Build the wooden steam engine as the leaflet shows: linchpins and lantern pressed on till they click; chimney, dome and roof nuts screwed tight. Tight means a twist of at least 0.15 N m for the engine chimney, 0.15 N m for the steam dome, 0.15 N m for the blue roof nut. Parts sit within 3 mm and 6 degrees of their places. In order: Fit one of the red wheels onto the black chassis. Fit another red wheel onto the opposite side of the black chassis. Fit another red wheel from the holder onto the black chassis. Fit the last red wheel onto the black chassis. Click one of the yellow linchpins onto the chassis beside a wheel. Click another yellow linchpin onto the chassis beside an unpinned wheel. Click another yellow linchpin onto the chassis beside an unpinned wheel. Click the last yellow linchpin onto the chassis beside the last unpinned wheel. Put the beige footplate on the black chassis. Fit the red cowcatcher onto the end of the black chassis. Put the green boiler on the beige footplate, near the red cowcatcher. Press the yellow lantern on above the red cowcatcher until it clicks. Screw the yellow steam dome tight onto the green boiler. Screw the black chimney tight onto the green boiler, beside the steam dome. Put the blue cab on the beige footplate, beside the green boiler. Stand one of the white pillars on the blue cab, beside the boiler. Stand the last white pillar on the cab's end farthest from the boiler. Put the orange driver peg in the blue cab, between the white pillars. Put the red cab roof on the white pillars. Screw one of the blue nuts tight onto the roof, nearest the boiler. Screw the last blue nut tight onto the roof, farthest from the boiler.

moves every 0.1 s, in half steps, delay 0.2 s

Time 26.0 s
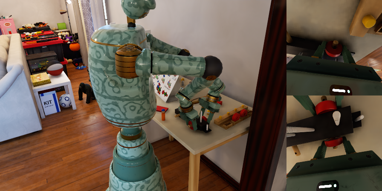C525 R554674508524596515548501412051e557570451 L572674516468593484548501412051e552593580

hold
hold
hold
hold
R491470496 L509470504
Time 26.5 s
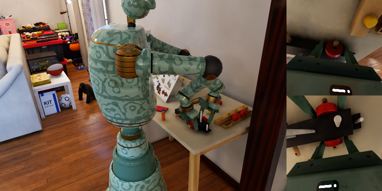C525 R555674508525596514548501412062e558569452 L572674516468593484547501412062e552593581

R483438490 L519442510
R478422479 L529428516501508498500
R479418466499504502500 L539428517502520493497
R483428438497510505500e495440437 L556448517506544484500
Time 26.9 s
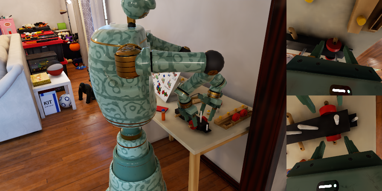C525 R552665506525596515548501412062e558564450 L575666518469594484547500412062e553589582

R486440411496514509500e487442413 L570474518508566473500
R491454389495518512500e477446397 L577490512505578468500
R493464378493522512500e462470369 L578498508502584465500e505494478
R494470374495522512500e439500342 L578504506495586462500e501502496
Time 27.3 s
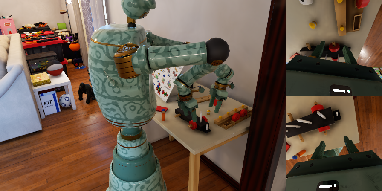C525 R549650491522597511541501409062e557550437 L588657521480598497510499400059e557582579

R495474369495522514500e414520334 L579506503489586464500
R494476368495524514500e392524343 L577506502484584467500
R494478368497524511500e368532357 L570506499481580472500
R493480370497524511500e357538381 L553504499482564478500
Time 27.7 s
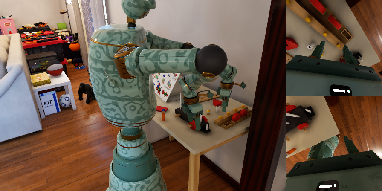C525 R549643463514599505525501403062e544548404 L606658522505600495447499415059e557583577

R491482370497522511500e354542408 L535502500486542485500
R489480373497522511500e363534435 L518502500492522492500
R491480379498520511500
R493486405498516509500 L500502502
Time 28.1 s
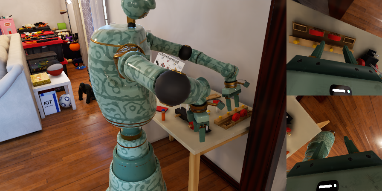C525 R547639434506600502508501400062e513556377 L616658522513597480417499444059e555586579

R494490435498512507500
R498494466
hold
hold
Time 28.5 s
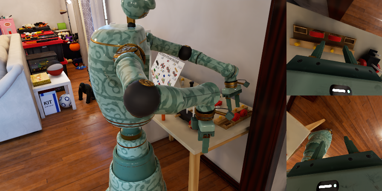C525 R546636416501600501498501400062e493559371 L616659522514597479416500445059e555587579

hold
L501512496
L504526493
L504528491
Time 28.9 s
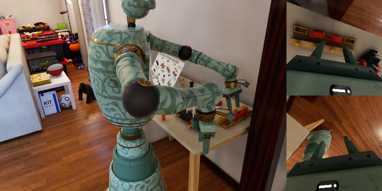C525 R546636415501600501498501400062e492559371 L616659522514597479417500445059e555587579

L502524493
L503524495
L505524495
L504524493
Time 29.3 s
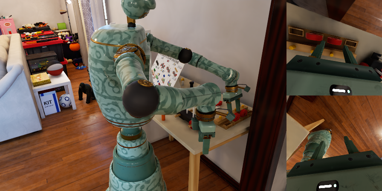C525 R546636415501600500498500400062e492559371 L617665520513597479417499445059e554590574

L502524493
L503522495
L503520497
L501512498
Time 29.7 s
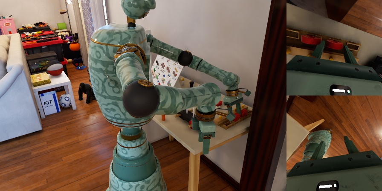C525 R546636415501600500498500400062e492559371 L618671519513597479417499445059e553592568

hold
hold
L499498502498500500460
L498498500498500500460
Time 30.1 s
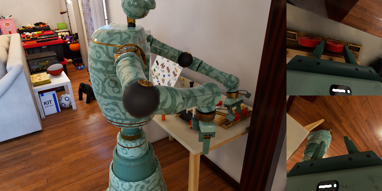C525 R546636415501600500498500400062e492559371 L618673518514597479417500445059e553593565

L500500500500500500490
L500500500500500500490
L498500500500500500490
hold
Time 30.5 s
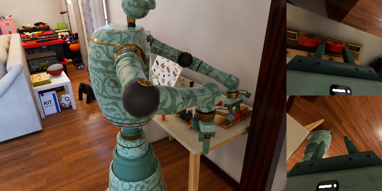C525 R546636415501600500498500400062e492559371 L618673518513597478417499445051e553593565

hold
hold
L500500500
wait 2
L500468500
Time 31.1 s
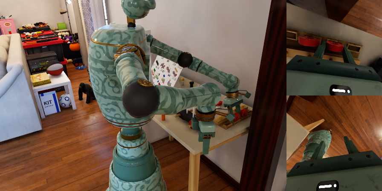C525 R546636415501600500498500400062e492559371 L618673518513597478417499445051e553593565

L498434500
L492414508
L483404516e514454573
L465404535e504448594
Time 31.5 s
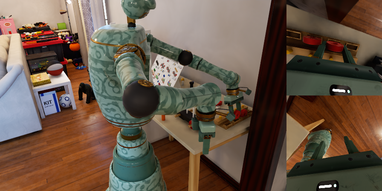C525 R546636415501600500498500400062e492559371 L618666518514597478417499445051e554591570

L447408554
L434414566
L427422571
L424426574
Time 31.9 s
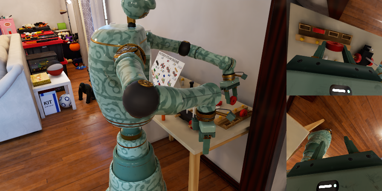C525 R546636415501600501498501400062e492559371 L612646526515596478417500445051e555581591

L424430576
L422432577
L422432577
L422432577500500502500
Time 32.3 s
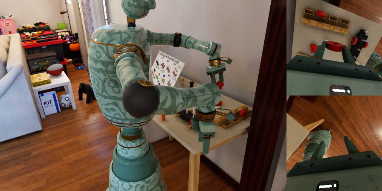C525 R546636415501600501498501400062e492559371 L596629542515596478417500445051e546572614

L420432577
L422434577
L427438571
L442452557
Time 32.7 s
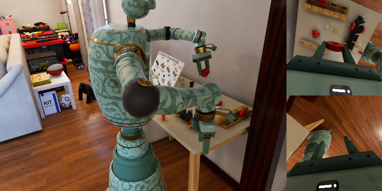C525 R546636415501600501498501400062e492559371 L579614559515596478417500445051e530563632

L460466539
L478482520
hold
hold
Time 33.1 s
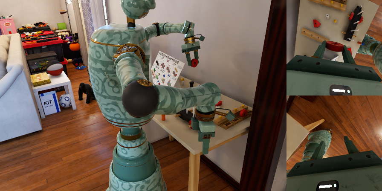C525 R546636415501600500498501400062e492559371 L566604572514597478417500445051e514558641

L500498500
hold
B500500506
B499501516
B497502526
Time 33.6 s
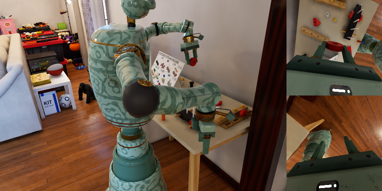C525 R546636415501600500498500400062e492559371 L566603573514597478417499445051e513558641

B496503537
B495504547
B495505556
B494505563
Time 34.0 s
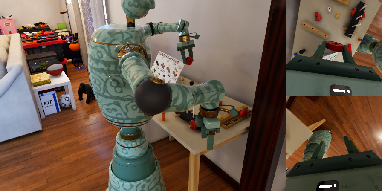C525 R552636422501600501505501400062e502559374 L559603581515597480421499438051e502558645

B493505569
B493506573
B492506576
B492506577
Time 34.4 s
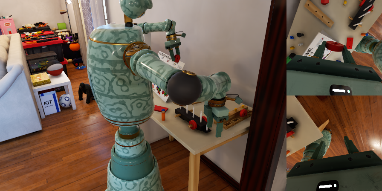C525 R565636442500600501524500403062e524559385 L541603599519597483434499425051e472558651

B492506576
B493506573
B493505569
B493505564
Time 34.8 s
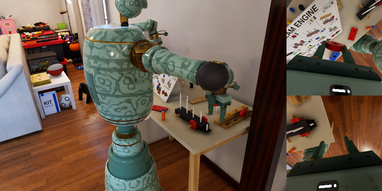C525 R574636469500600501546500411062e548559404 L515603616523597488454499411051e435558651

B495505556
B496504547
B496503538
B497502528
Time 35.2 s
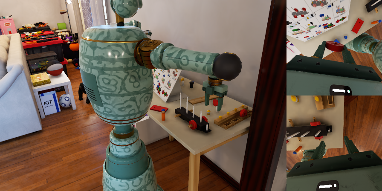C525 R577635493500600501563500422062e564559424 L490603626525597492472499404051e405558644

B498501516
hold
hold
R526510516502522497497 B500500500
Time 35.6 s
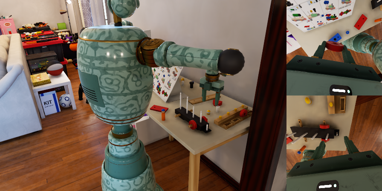C525 R576635504500600501569500428062e570559434 L478603628525597494481499402051e392558639

R551520532504548493497
R576530545505570491500
R594538553506584487500
R602540556505590484500
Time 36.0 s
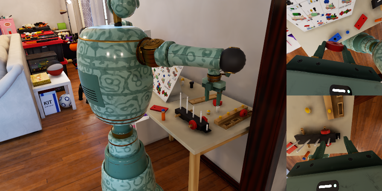C525 R582638507503600502556500417059e573559438 L478603628525597495481499402051e392558639

R600540555503592483500
R601540553499592483500
R601538553498592485500
R599536549496590488500
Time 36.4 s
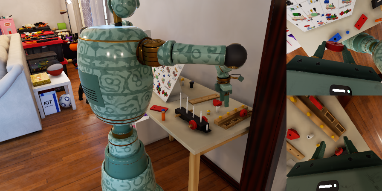C525 R603647519513599499493500400059e581560456 L478603628525597495481500402051e392558639

R592534545493584489500
R571528537495566490500
R550518526497546493500
R528508512499526494500
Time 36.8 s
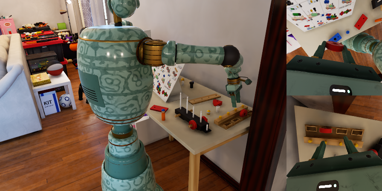C525 R624655530516597484431499427059e584568483 L478603628525597495481500402051e392558639

hold
hold
R501498498500500500500
hold
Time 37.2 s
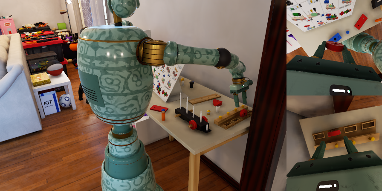C525 R631658534515597479417500445059e582573495 L478603628525597495481499402051e392558639

hold
hold
R503514492
R505526489
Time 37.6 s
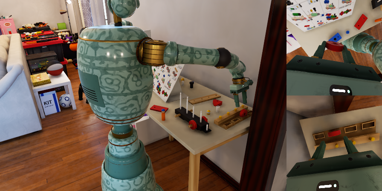C525 R631658534514597479417500445059e582573495 L478603628525597494481499402051e392558639

R506528490
R505524491
R503524495
R503524495
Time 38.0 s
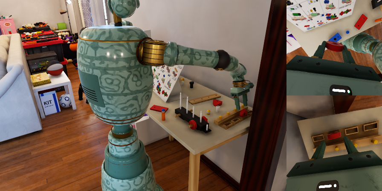C525 R632663532514597478417500445059e581577496 L478603628525597495481499402051e392558639

R501524494
R501524494
R503522495
R503520495
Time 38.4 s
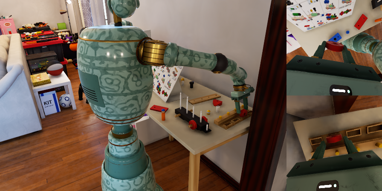C525 R633668531514597478417500445059e579581498 L478603628525597495481499402051e392558639

R502512497
hold
hold
R498498499500500500460
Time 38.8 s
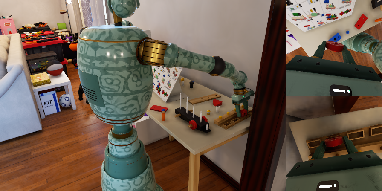C525 R633673530514597479417500445059e578584500 L478603628525597495481499402051e392558639

R500498500500500500460
R500500500500500500460
R498500499500500500490
R499500497500500500490
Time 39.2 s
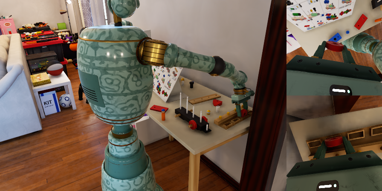C525 R634672530514597479417500445051e578584500 L478603628525597495481499402051e392558639

R501500498500500500490
hold
hold
hold
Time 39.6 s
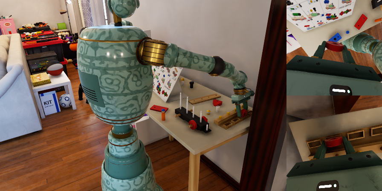C525 R633673530514597478417500445051e578584500 L478603628525597495481499402051e392558639

hold
R497468501 L515512476500494500500
R492438502500506500500 L532528452500488500500
R471432508500520500500 L547540428502484501500
R444440515500538500500 L556548413502480501500
R414456525499558502500 L559552407500478500500
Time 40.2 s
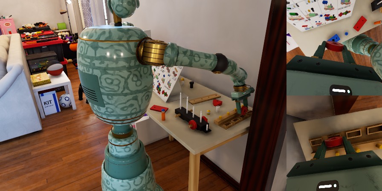C525 R633666530514597478416500446051e580579496 L481606623525597496485499401051e397559640

R390470533499574502500 L559554407498478499500
R374482540499582502500 L561554406500476500500
R370492539501586503500 L559554405500476500500
R369500541501588503500 L559554405500478500500
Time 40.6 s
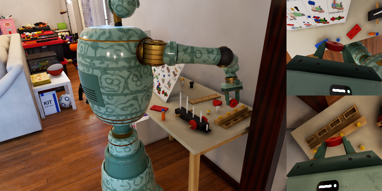C525 R615656536505597475401501484051e583571491 L494618603524597500502500400051e421563644

R368504543499590502500e495518504 L559554405499478502500
R370510547500588500500 L557556404497478501500
R378514545502584501500 L556556405498478499500
R404514534502566501500 L554556404500478500500
